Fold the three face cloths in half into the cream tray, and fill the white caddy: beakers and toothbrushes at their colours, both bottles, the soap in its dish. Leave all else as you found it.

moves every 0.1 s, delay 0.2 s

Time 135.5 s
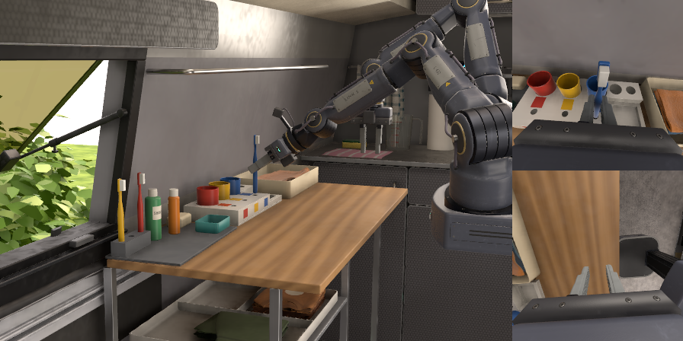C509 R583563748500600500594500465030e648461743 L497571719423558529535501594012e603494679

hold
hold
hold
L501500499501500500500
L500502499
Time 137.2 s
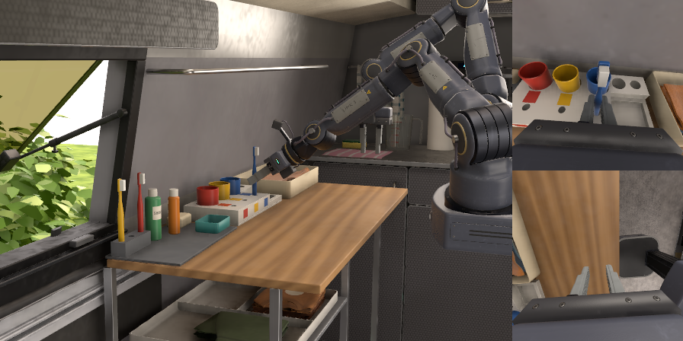C509 R583563748500600500594500465030e648461743 L497579719423557529536500593012e601498681

L501503499
hold
hold
hold
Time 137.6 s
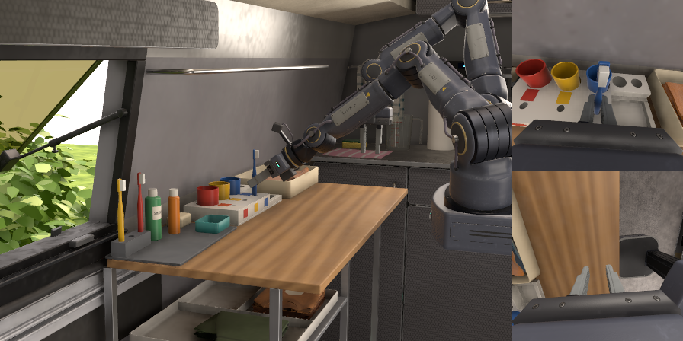C509 R583563748500600500594500465030e648461743 L497581719423557529535500594012e601499681

L500499498500500500515
hold
hold
L501499499
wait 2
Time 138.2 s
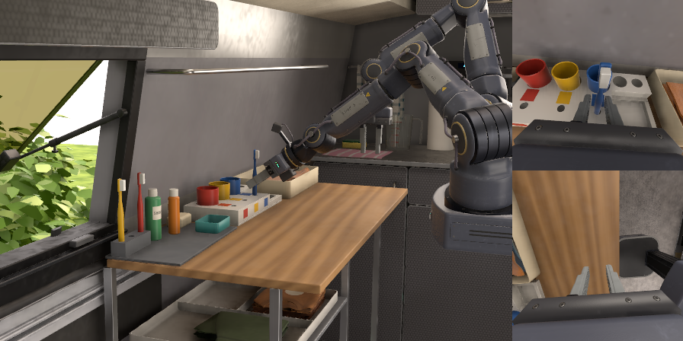C509 R583563748500600500594500465030e648461743 L497581719423557529535500594027e600499681

hold
hold
L504496498
L509493496
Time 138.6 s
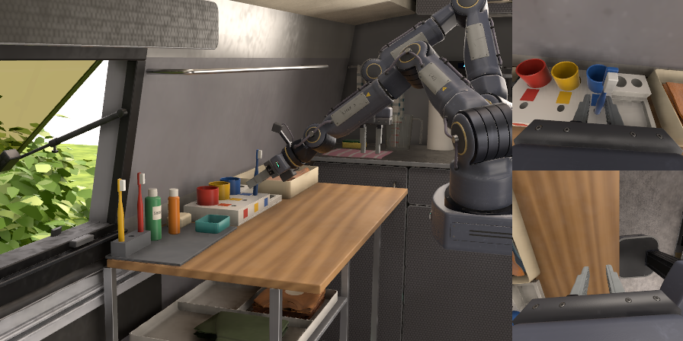C509 R583563748500600500594500465030e648461743 L497581719423557529535500594027e601499681

L512490495
L513489494
L515487493
L517487492
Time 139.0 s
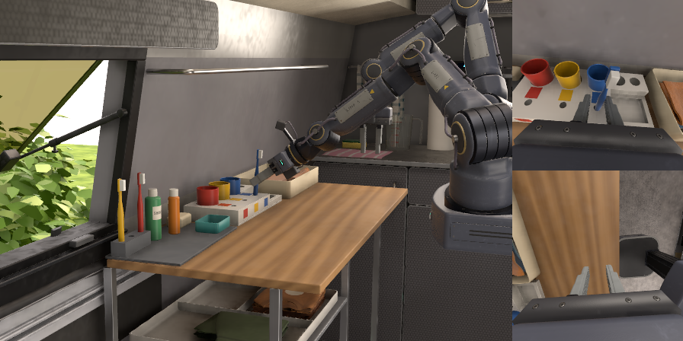C509 R583563748500600500594500465030e648461743 L500579718423557529535500594027e603497680

L516488491
L512490491
L505494490
L498497487
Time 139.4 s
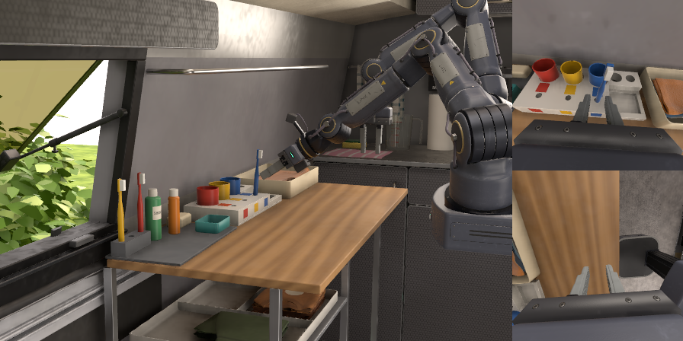C509 R583563748500600500594500465030e648461743 L507573715423557529536500593027e609491678

L493498480
L490498473
L488499467
L486499462
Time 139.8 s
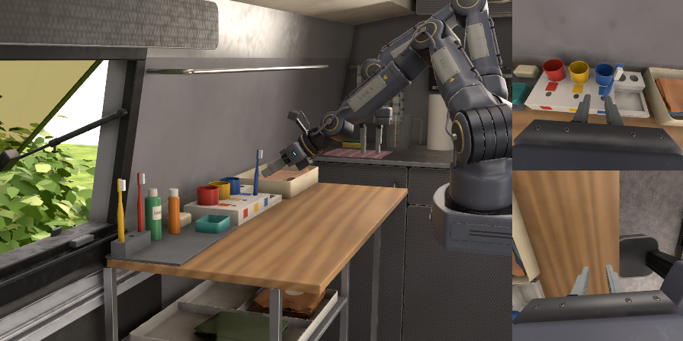C509 R583563748500600500594500465030e648461743 L506572709423557529535500594027e607486675

L484498457
L483498454
L482499451
L481499450
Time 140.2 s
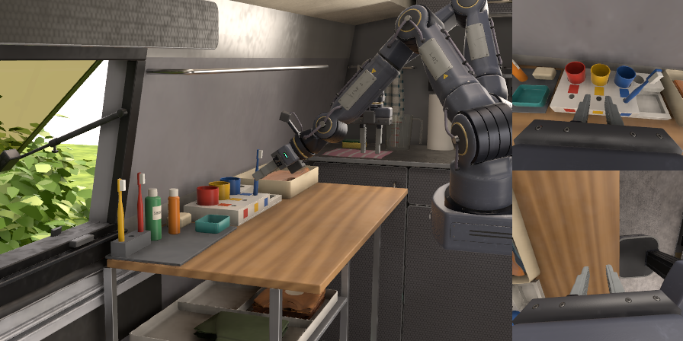C509 R583563748500600500594500465030e648461743 L500571694423557529535500594027e594478665

L481499451
L482499451
L483500453
L484499458
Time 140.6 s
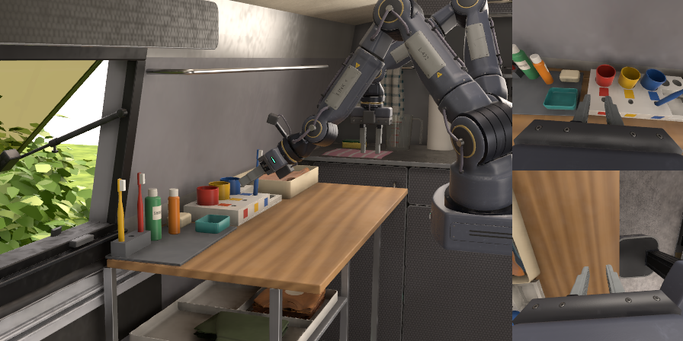C509 R583563748500600500594500465030e648461743 L492571673423557529535500593027e579472649

L484499459e480499466
L483499460e482500467
L481500460e482502465
L480500460e484504463
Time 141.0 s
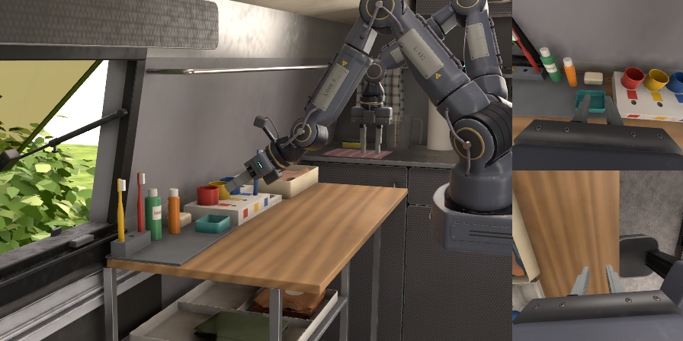C509 R583563748500600500594500465030e648460743 L484571654423557529535500593027e569470632

L479500460e485505463
L477499459501500500500e486507462
L475499459
L475500461
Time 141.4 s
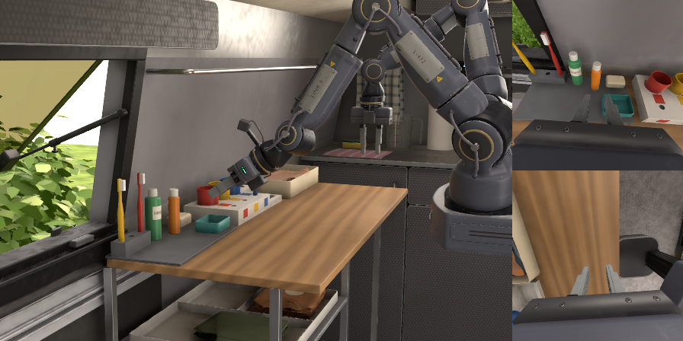C509 R583563748500600500594500465030e648461743 L475572637423558529535500593027e561471616

L475499462
L476499464
L476499467
L475500469e491516477
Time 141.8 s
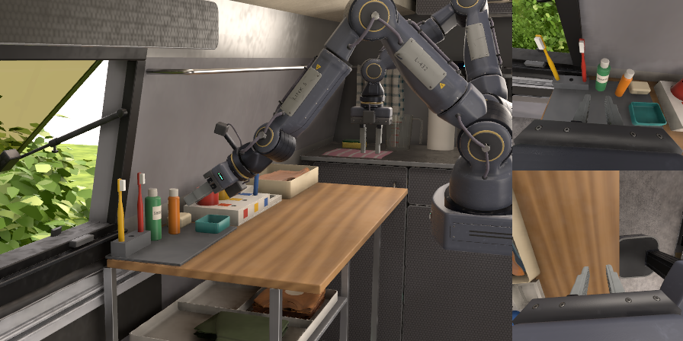C509 R583563748500600500594500465030e648461743 L464572619424557529535499594027e556476599

L476500473
L478500477
L481500482
L482500487
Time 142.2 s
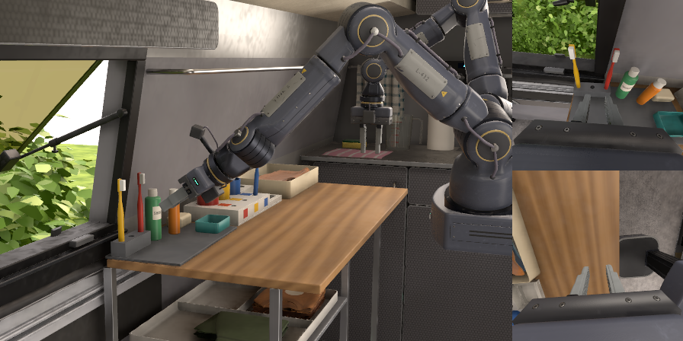C509 R583563748500600500594500465030e648461743 L452572605424557529535499594027e553482589

L482501490
L481504493
L482505497
L486504499
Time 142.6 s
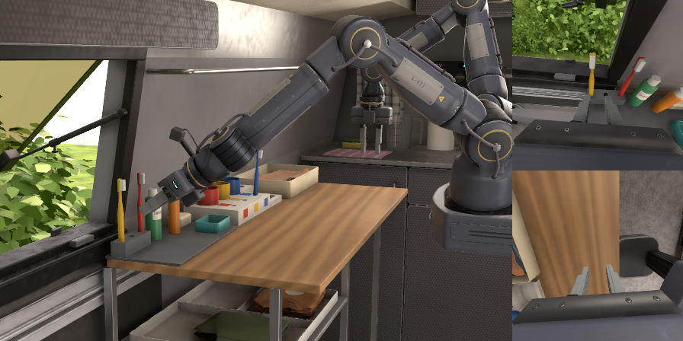C509 R583563748500600500594500465030e648461743 L444573599424557529535499594027e548488588

L492502499
hold
hold
hold
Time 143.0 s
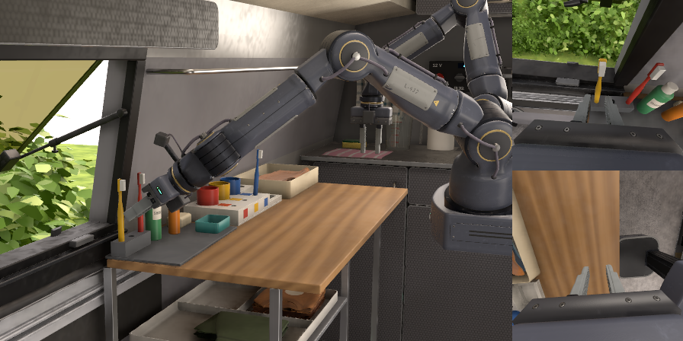C509 R583563748500600500594500465030e648460743 L437575598424557529535499594027e544494590

hold
hold
L502499501
hold
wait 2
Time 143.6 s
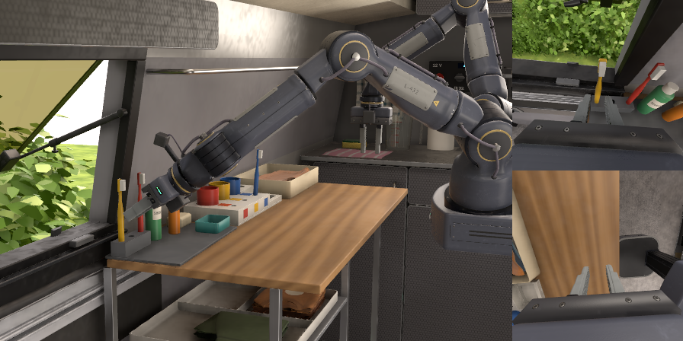C509 R583563748500600500594500465030e648460743 L437575598424557529535499594027e544494590

L498501502
L494503504
L492505505499500500500
L492505505
L492505504
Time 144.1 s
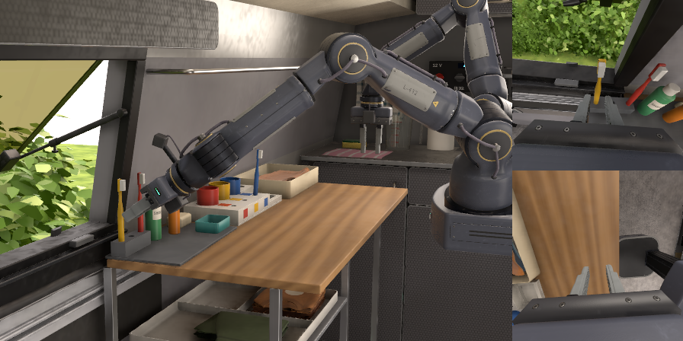C509 R583563748500600500594500465030e648461743 L436576599424557529535499594027e543496591

L492504503
L493505503
L494505503
L495504502
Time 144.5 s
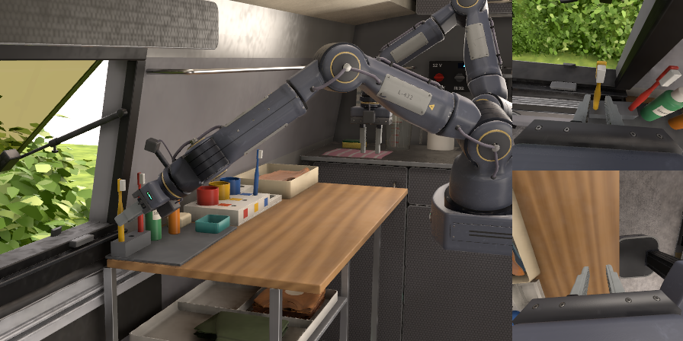C509 R583563748500600500594500465030e648460743 L432578600424558529535500594027e541500594

L496502501
L498501500
hold
hold
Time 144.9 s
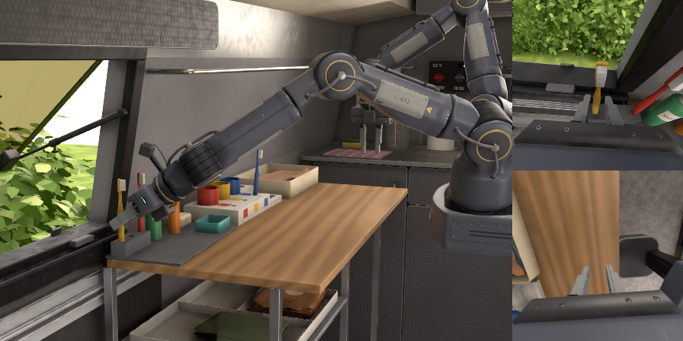C509 R583563748500600500594500465030e648460743 L429580602424558529535500594027e539504595

hold
L501499500500500500495
hold
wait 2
L502498500500500500495
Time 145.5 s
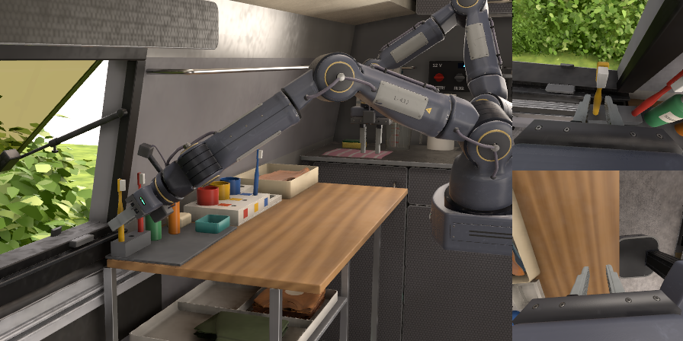C509 R583563748500600500594500465030e648460743 L429581602424558529535500594027e539505596

hold
L501499500500500501495
hold
L501499501500500500497
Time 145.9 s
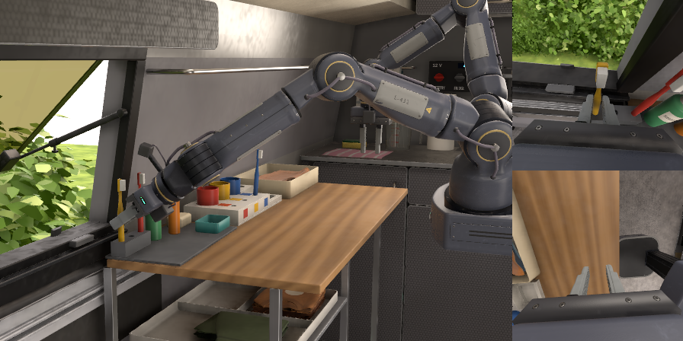C509 R583563748500600500594500465030e648460743 L429580602424558529535500594017e539504596

hold
L502499501500500500497
hold
L502499500501500500497
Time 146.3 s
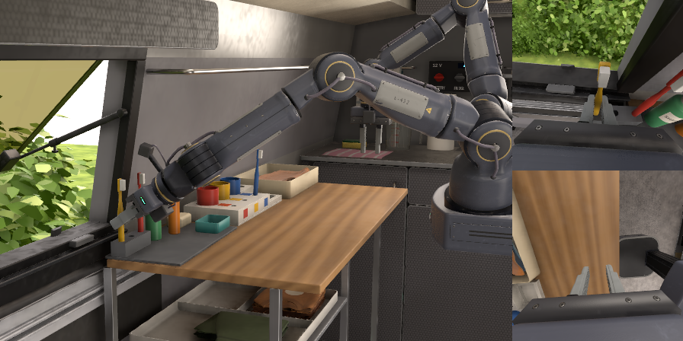C509 R583563748500600500594500465030e648460743 L428581601423557528535501594012e539505596

hold
hold
L501497501
L501493501
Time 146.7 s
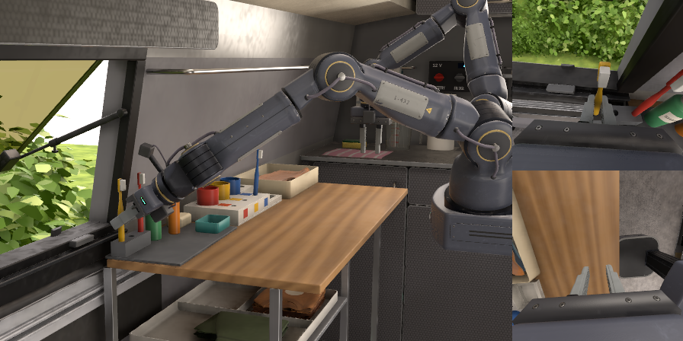C509 R583563748500600500594500465030e648460743 L429581601423557529535500594012e539504595

L501489501500501499500
L502488500
L502487500
L501486500
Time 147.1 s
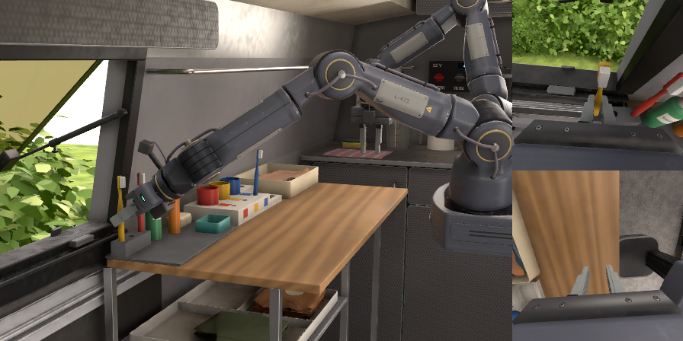C509 R583563748500600500594500465030e648460743 L429578602424558529535500594012e539503596

L501486500
L501486500
L503488499
L506490498
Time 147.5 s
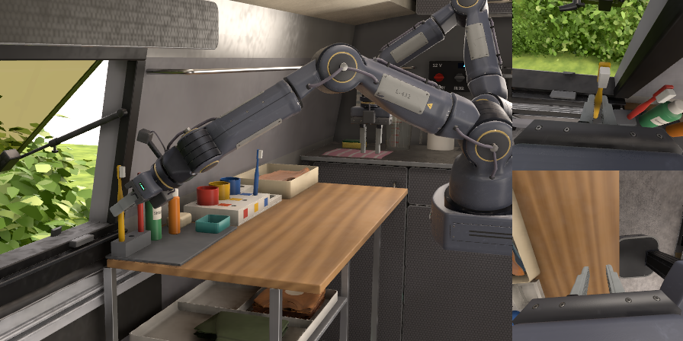C509 R583563748500600500594500465030e648460743 L429573602424558529536500593012e541500597

L512492496
L519495494
L524497492
L527497492
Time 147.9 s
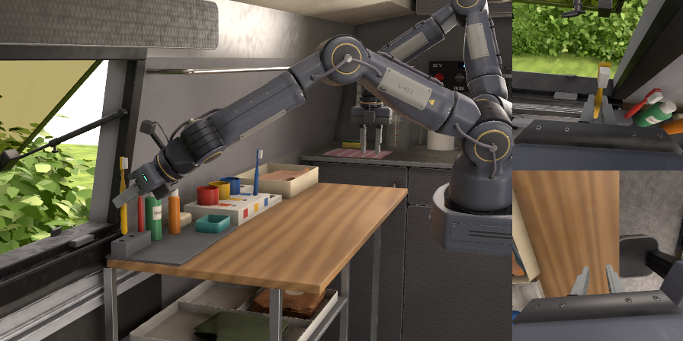C509 R583563748500600500594500465030e648460743 L431569601424558529536500593012e543496597

L526497497e514482484
L525498502e513484486
L525497508e513484491
L524497514e513486495
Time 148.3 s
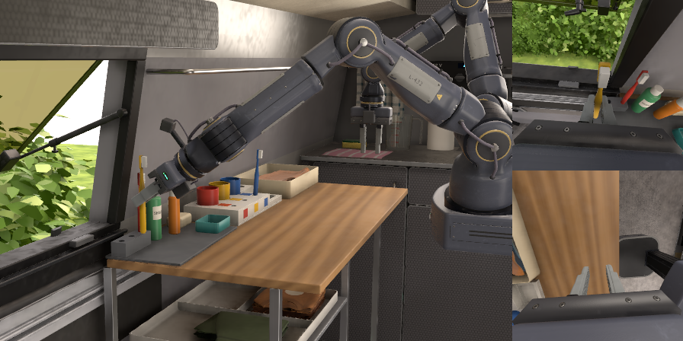C509 R583563748500600500594500465030e648460743 L442568598424558529536500593012e549487591

L522498519e511488498
L519498522e508490502
L516499524e505491507
L514500526
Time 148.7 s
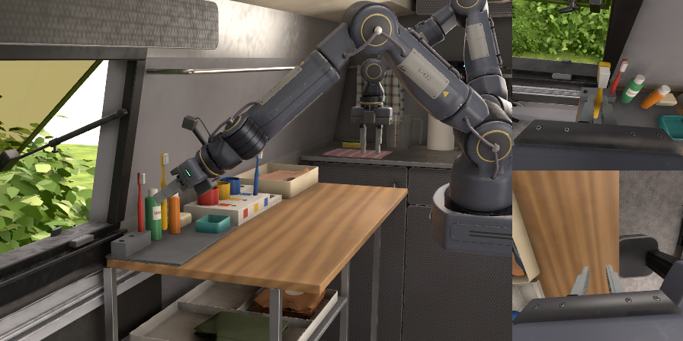C509 R583563748500600500594500465030e648461743 L452567604424558529535500593012e555481588

L514499530
L514499532
L516499537
L516499537
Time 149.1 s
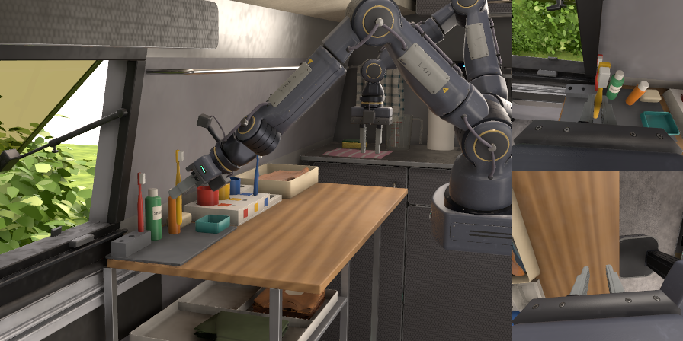C509 R583563748500600500594500465030e648460743 L458567615424558529536500593012e557476593

L517499540
L517499541
L517499541
L517499542
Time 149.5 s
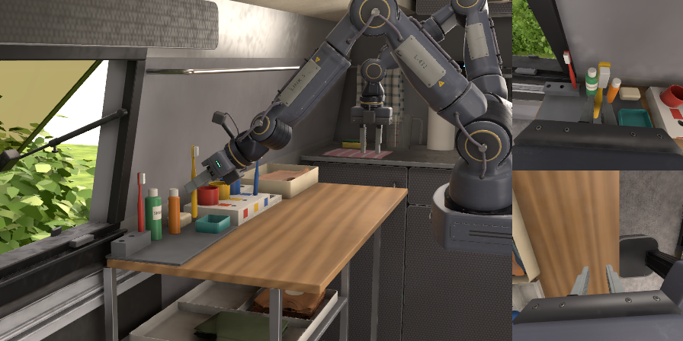C509 R583563748500600500594500465030e648460743 L465567632424558529536500593012e559473608

L517499542
L517499542
L517500541
L516499539e519504542
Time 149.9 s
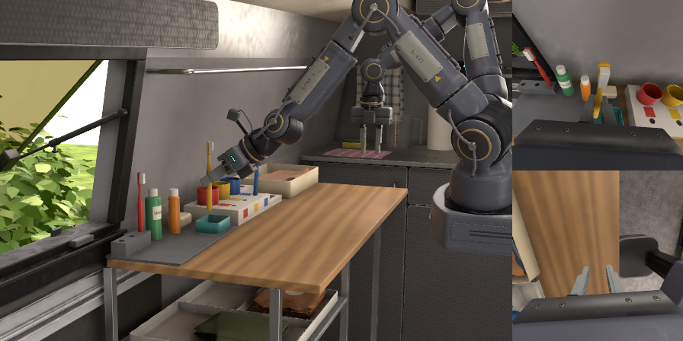C509 R583563748500600500594500465030e648460743 L472567650424558529536500593012e564471625

L516499539e521506540
L515499537e520506534
L514499534e519507530
L513499531e518507527
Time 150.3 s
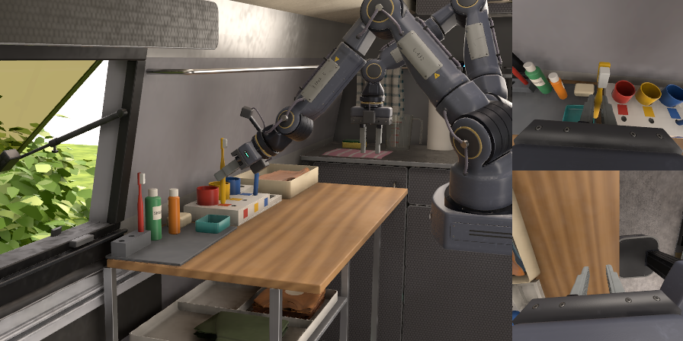C509 R583563748500600500594500465030e648460743 L479567668424558529536500593012e572472643

L512500529e517508524
L511501529e517510524
L511502528e516511523
L511503527e515512522
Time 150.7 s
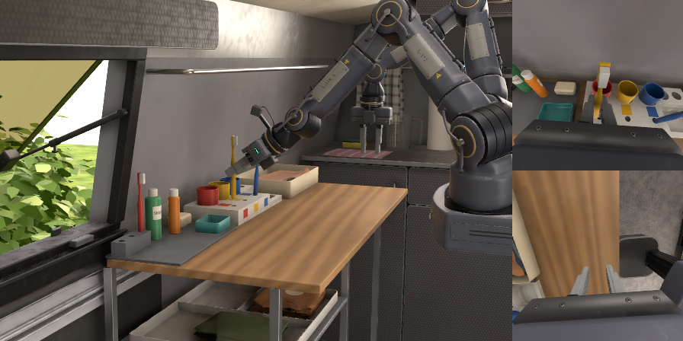C509 R583563748500600500594500465030e648460743 L484567683424558529536500593012e581475655

L510503525e514512519
L508503522e512512517
L507503519e510511514
L506502515e508509511
